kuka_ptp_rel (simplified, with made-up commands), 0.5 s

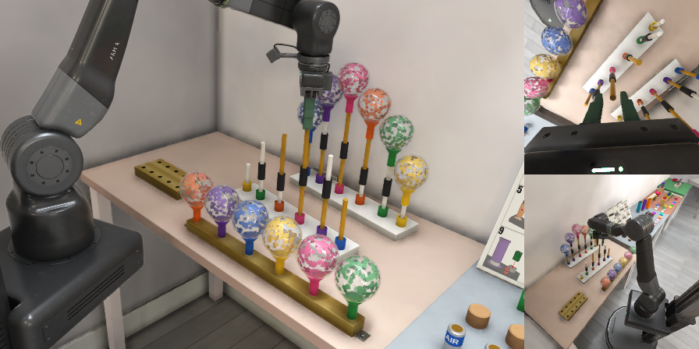R joints 32 38 69 0 73 37, 497 -349 291, -1 0 -100, 93 36 -1, 30. Torso joints 458. Base. Camera -518 -669 661, 83 35 -43, 41 -91 4

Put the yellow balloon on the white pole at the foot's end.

PTP_REL {A1 5.07, A2 -6.81, A3 14.17, A4 -0.01, A5 -7.39, A6 -8.41}
GRIP(56.6)
